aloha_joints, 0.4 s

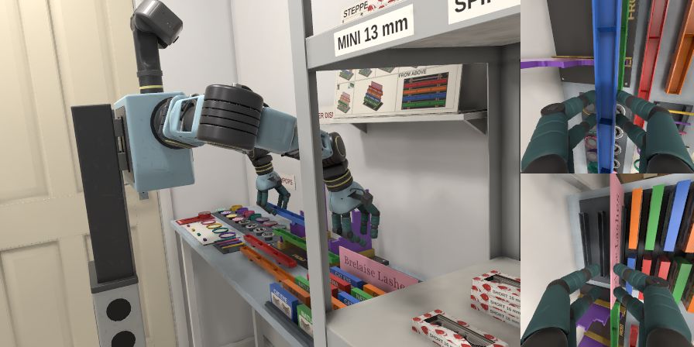R joints 67 95 -86 127 -114 56 40, 417 -374 157, 38 0 -93, -93 0 -38, 16, tips 19 -16 131, 19 16 131, -19 16 131, -19 -16 131. L joints 81 41 -100 116 -116 77 -101, 438 116 127, 22 1 -98, -98 -1 -22, 21, tips 19 18 130, 19 -19 130, -19 -19 130, -19 18 131. Torso joints 783. Base. Camera -145 -1118 451, 39 91 -14, 91 -41 -9
[1.421, 0.722, -1.746, 2.021, -2.019, 1.339, -1.754, 0.19, 0.019, 0.018, 0.130, 0.019, -0.019, 0.130, -0.019, -0.019, 0.130, -0.019, 0.018, 0.131, 1.177, 1.664, -1.493, 2.224, -1.986, 0.985, 0.692, 0.14, 0.019, -0.016, 0.131, 0.019, 0.016, 0.131, -0.019, 0.016, 0.131, -0.019, -0.016, 0.131, 0.783, 0.000, 0.000, 0.000]

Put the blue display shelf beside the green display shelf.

[1.392, 0.329, -1.704, 1.724, -1.995, 1.383, -1.673, 0.06, 0.019, 0.007, 0.126, 0.019, -0.001, 0.123, -0.019, -0.002, 0.123, -0.019, 0.000, 0.124, 1.177, 1.666, -1.493, 2.224, -1.985, 0.983, 0.691, 0.14, 0.019, -0.016, 0.131, 0.019, 0.016, 0.131, -0.019, 0.017, 0.131, -0.019, -0.017, 0.131, 0.783, 0.000, 0.000, 0.000]
